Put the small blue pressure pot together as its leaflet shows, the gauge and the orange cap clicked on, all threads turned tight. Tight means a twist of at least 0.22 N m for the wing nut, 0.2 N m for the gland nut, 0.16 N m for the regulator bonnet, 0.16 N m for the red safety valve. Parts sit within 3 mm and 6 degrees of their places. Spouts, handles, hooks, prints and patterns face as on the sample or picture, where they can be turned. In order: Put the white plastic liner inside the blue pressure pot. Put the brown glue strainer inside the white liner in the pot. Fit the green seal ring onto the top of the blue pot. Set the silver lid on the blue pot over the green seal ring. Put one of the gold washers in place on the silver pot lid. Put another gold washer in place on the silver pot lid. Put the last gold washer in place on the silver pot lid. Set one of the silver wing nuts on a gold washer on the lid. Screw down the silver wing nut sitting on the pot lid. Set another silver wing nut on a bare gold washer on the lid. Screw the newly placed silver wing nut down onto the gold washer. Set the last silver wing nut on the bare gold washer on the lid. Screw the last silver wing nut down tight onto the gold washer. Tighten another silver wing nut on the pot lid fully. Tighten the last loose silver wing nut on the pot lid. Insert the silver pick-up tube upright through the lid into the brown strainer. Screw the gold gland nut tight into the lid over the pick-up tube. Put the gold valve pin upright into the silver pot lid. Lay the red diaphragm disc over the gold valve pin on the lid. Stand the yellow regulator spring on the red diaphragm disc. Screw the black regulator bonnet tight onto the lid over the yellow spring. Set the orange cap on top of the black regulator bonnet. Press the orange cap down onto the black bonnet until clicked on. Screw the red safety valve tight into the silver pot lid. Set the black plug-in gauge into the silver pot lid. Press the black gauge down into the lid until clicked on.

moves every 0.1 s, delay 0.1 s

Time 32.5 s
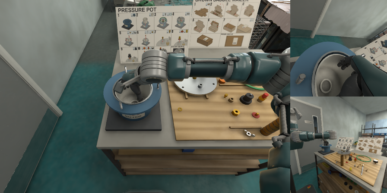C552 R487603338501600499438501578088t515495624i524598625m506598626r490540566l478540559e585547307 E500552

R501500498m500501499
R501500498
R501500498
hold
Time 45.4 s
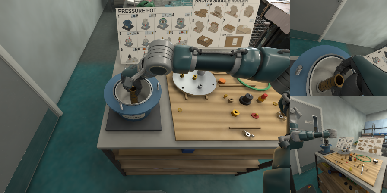C552 R487600339501600500425500566024t515526624i524565625m506565625r490543556l478542551e587546305 E500552

R499506498
R499503499
hold
hold
Rt502515496i498493498m500492497
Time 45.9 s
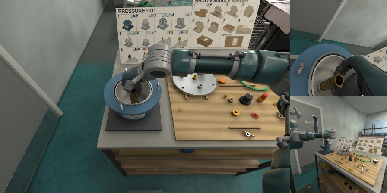C552 R487602338501600500425500566024t515526624i524565625m506565625r490543556l478542551e587547305 E500552

Rt501505499i499498499m500497499
Rt500499500i500501500m500501500
Ri501501500
Rt500499500i501502500m500502500
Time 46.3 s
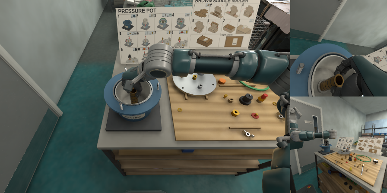C552 R487602338501600500425500566026t516525624i524566625m506566625r490543556l478542551e587547305 E500552

Rt500498500i500502500m500502500
Rt500495500i500506500m500507500r500499501l500499501
Rt500493500i499508500m500508500r500500503
Rt500495500r500499504l501498505
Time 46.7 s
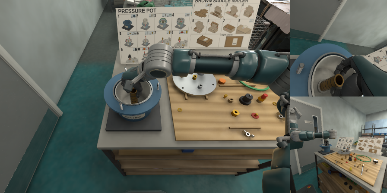C552 R487602338501600500425500566032t515522624i525569625m506570625r490543556l478542551e587547305 E500552

Ri499504500r500497504l500499503
Rr500498506l501499506
hold
Rl501499504
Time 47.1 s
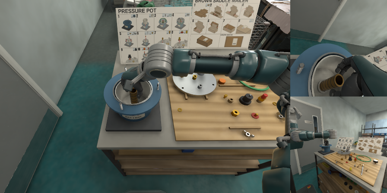C552 R487602338501600500425500566043t515517624i524576625m506576625r490540563l479540557e587547305 E500552

Rr500500502
hold
R499499499
R499495499
R499489499
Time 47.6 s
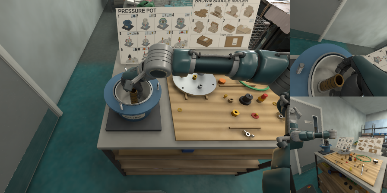C552 R487601338501600500425500566044t515517624i523576625m506576625r490540566l479539559e587547305 E500552

R499484499
R499482499
R499485499
R499490499
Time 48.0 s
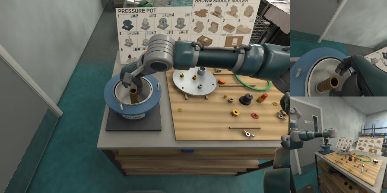C552 R487595338501600500425500566044t515517624i523576625m506576625r490540566l479539559e587544305 E500552

R499495499
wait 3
Ri500502501
Rt500493501i499509502m499491497
Rt500483501i496519501m499477480
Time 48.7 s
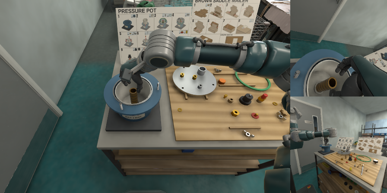C552 R487593338501600500425500566045t515517624i523577625m506576625r490540566l479539559e587543305 E500552

Rt500475500i495525499m500470462
Rt500478498i494520497m501479457
Ri495510497m501491474
hold
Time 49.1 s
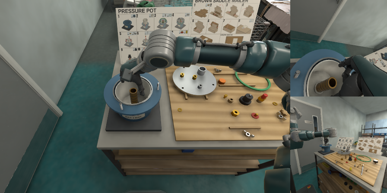C552 R487593338501600500425500566066t515493625i518603625m505545588r490540566l479539559e587543305 E500552

Rm500500495
hold
R499495499t500505501i500495500
R499487499t500510501i500489500
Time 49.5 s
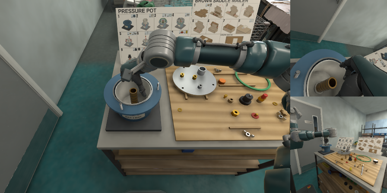C552 R487593338501600500425500566069t515488623i515602625m506544575r490540566l479539559e587543305 E500552

R506480500501501500500t500513501i500490500
R518476502501503501500t500511499i500494498e516488487
R533483504500505501500t500511493i500493490
R545498505501506501500t500512485i500489482
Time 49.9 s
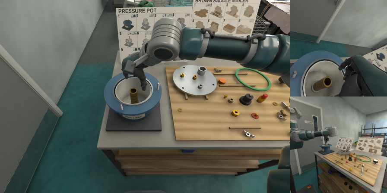C552 R491585339500600501427499568050t515502624i515590625m506544575r490540566l479539559e591539302 E500552

R551508506501507501500t501511484i501490484
R553511507501508501500t501509488i501491491
R552511507501508501500t501511495i501490498e531508464
R551511507501507501500t500510498i501489500
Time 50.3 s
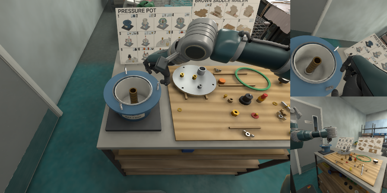C552 R515587343498600503435497576027t517517607i516575608m506544575r490540566l479539559e609544285 E500552

R551510507501507501500t501510500i501495500
R552511507501508500500t500505500i500498500
R553511507501508500500t500501498i501494497m500500498r500500499l500500499
R552511506501508501500t500496500i500498500m500500499r500500501l500500501
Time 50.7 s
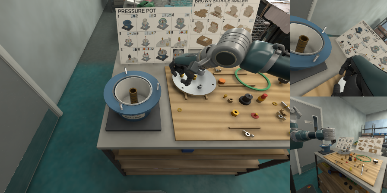C552 R538592347497600504444495583013t517528607i517567608m506544574r490540566l479539559e618548269 E500552

R552510506502508501500t500501500i500498500m500500501
R552510507502507501500m500500501r500500501l500500501
R552510507501507501500t501504499i501495499r500500499l500500499
R552510507501508501500t502513494i503486493m500500497r500500497l500500497
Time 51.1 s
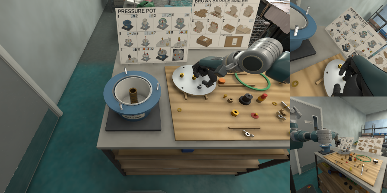C552 R561597351495600507454492588011t517528606i518565607m506544574r490540566l479539560e623551257 E500552

R552510507501508500500t500503499i500498499m501500500r500500499l500500499
R552510507501508500500t500498502i499505502m500500501r500500501l500500501
R552510506501507501500
R552510507502507501500
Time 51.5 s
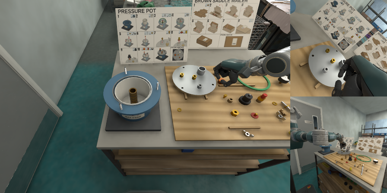C552 R584602354495600508465490593006t518532605i518562607m506543574r490540565l478539559e624552249 E500552

R552510507502508501500
R552510506501508501500
R552510506501508500500
R552510506502508500500
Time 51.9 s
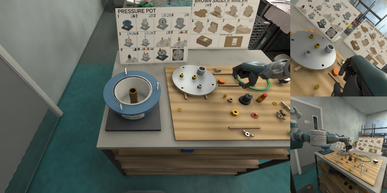C552 R604606358493599510474488596009t518530607i518564608m506544574r490540566l478539560e625552248 E500552

R552509507502508501500
R552509507501508501500e498500513
R551511507501507500500e497500517
R550511507502507500500
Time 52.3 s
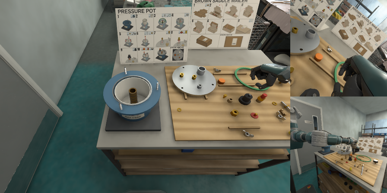C552 R628611361493599513486486598009t518530607i518564608m506544574r490540566l478539560e624553251 E500552

R542515505501506500500
R528522502501505500500
R515524501
R505519500
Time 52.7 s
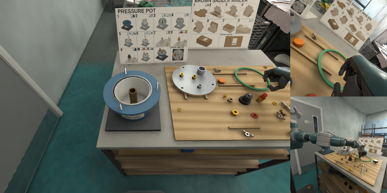C552 R646619364493599515495485599009t518530607i518564608m506544574r490540566l478539560e622556259 E500552

R499511499
hold
R499500498
R499499499
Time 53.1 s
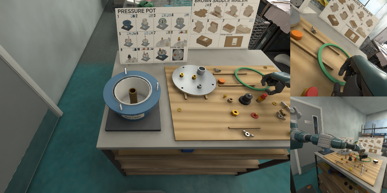C552 R647625364493599515495484599009t518530607i518564608m506544574r490540566l478539560e621558261 E500552

hold
hold
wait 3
R498498498
hold
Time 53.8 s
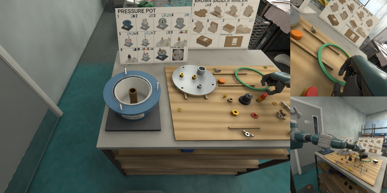C552 R647625365493599515495484599009t518530607i518564608m506544574r490540566l478539560e621558261 E500552

hold
R498498499
hold
R498499499
R497505500
R495510501499500501500
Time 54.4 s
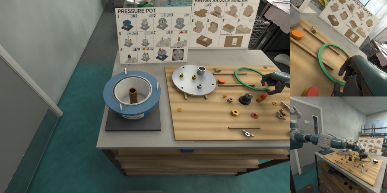C552 R647626365493599515495484599009t518530607i518564608m506544574r490540566l478539560e621559261 E500552

R495511501
R496509500
R497504499
R498500499
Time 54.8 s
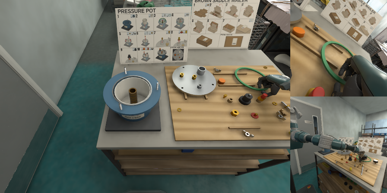C552 R646630365492599514496485599009t518530607i518564608m506544574r490540566l478539560e620560262 E500552

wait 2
Rt500505500i500495501
hold
Ri501495500
Rt500502500i501494500
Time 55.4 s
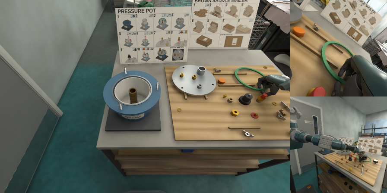C552 R646630365492599514496485599003t518534607i518560609m506543574r490540566l478539560e620561263 E500552

Ri501494500
Rt500502500i500494500
Rt500498499i500499499
Rt501509494i502491493m500500498r500500498l501500499
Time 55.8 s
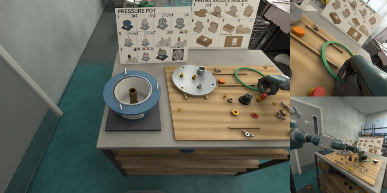C552 R646630365492599514496485599000t518535607i519555609m506543574r490540566l478539560e620561263 E500552

Rt502519488i504482486m500500497r500500497l501500497
Rt503525483i505478482m500500497
Rt503522485m500500497r500500497l501500497
Rt505523485i505478483m500500497r500500497l501500497
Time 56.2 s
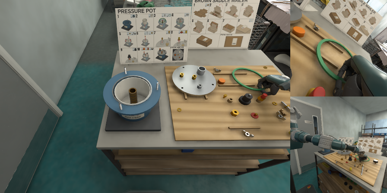C552 R646630365492599514496485599000t516537604i520553607m506544572r490540563l479539557e620561263 E500552

Rt506522486m500500497
Rm500500497r500500497l500500498
Rm500500497l500500498
Rl501499500
hold
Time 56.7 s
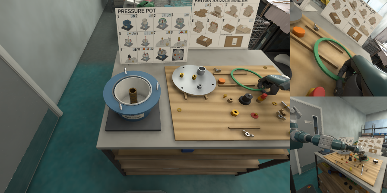C552 R646630365492599515496485599000t516538604i519553607m506544566r491540559l479539553e620561263 E500552

hold
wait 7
R499494499499500500500
R498488499499500499500
R498482499499500498500
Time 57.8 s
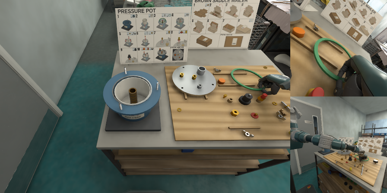C552 R646629365492599514495486599000t516538604i519553607m506544566r491540559l480538554e620560263 E500552

R498478499498500498500
R498474499497501498500
R497473499498501497500
R498476499498500497500
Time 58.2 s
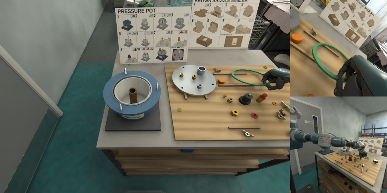C552 R646618365497599510496489599000t516539603i519554608m506544566r491540559l480538554e621555260 E500552

R499480499498500498500e500491504
R498485500
R497489499
R498495498
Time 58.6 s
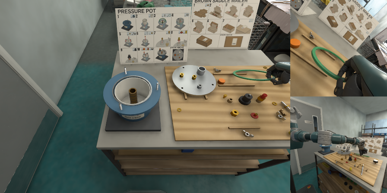C552 R646612366498600509496491600000t516540602i519554609m506544566r491540559l480538554e621553260 E500552

hold
hold
hold
R498504499
R499510498501500501500
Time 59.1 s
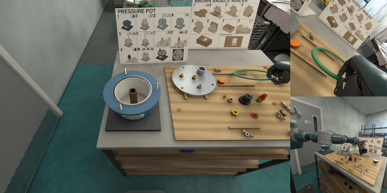C552 R646611365498600509496491600000t516540602i519554609m506544566r491540559l480538554e621553260 E500552

R499515498
R499518498502500502500
R499520498503500502500
R500520498502500502500
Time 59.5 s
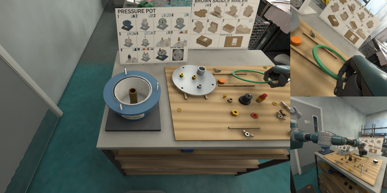C552 R646618365496599510496490599000t516540602i519554609m506544566r491540559l480538554e621555261 E500552

R499519499502499501500
R498518499502499501500
R498514499501500501500
R499508498
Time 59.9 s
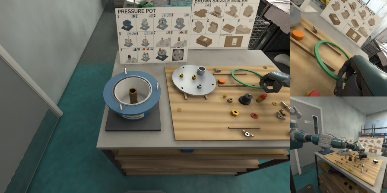C552 R646628365493599514495486599000t517539603i519554608m506544566r491540559l480538554e620560262 E500552

R499503498500500500500
hold
hold
hold
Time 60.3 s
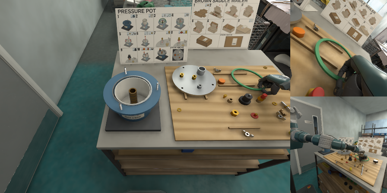C552 R646629365492599514495485599000t517539604i519554608m506544566r491540559l480538554e620560263 E500552

R498499499500500500500t503511494i503487492l499500500
Rt500500499i500499500l500500501
Rt500499500i500501500l501500500
Rt500499500l501500500
Rt500499499i500501499
Rt500498500i500502499
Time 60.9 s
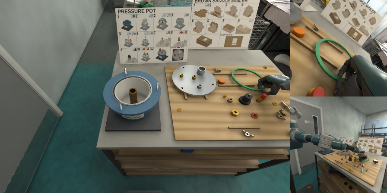C552 R646630365492599514495485599000t516536604i519556609m506544566r491540559l480538554e620560263 E500552

Rt501491502i499511499m500500502r500500502l500500501
Rt500486501i498516499m500500506l500500502
Rt500489501i498511499m500500506r499501504l500501504
Rt500496501i499504500m500500505r499501504
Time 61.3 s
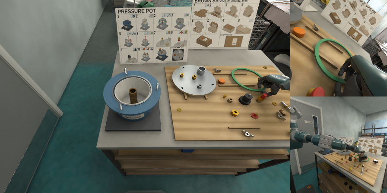C552 R646629365492599514495486599012t517528606i518566608m506543568r491540560l479538555e620560263 E500552

Rm500500503l500501503
Rr500500502
Rt500501500r500500502
hold
hold
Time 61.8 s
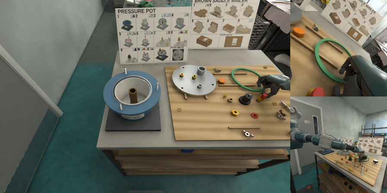C552 R646629365492599514495486599018t517524607i517570608m506543574r490541565l479539559e620560263 E500552

R499492499
R499486499
R498485498
R498488498
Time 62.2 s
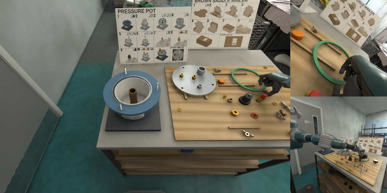C552 R646625365492599514495485599017t517524606i517570608m506543574r490541566l479539559e620559262 E500552

R499492499
hold
R498499499
hold
hold
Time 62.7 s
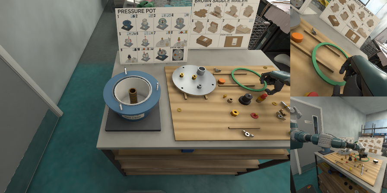C552 R646624365492599514495486599017t517524606i517570608m506543574r490541566l479539559e621558261 E500552

R498491499500501500500t500502500i500497500
R496483499500502500500t501505500i501495500
R491480499500507500500
R485483498499513500500t500501500i500499500
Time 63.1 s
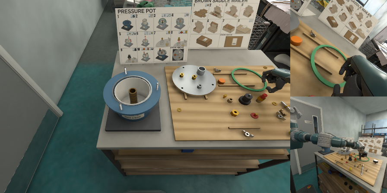C552 R645620365493599514498486599013t517527606i517566608m506543574r490541566l479539559e621557260 E500552

R480489498499516500500t500505498i501494498m500500499r500500499l500500499
R478495499499517500500t500499500i500499500m500500501r500499500l500500501
R478501499499518500500t500502499i500496499m500500501l501500500
R478505500499518500500t500499501i499502501r500500501l500500501
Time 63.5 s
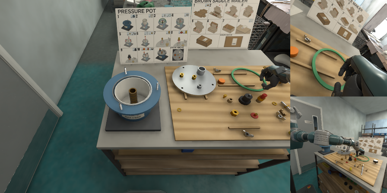C552 R636616365497599514525488596008t517529606i518563607m506543574r490540566l479539560e623553254 E500552

R481512499500516500500
R485517499500513500500
R491518499500508500500i500501500
R496514499
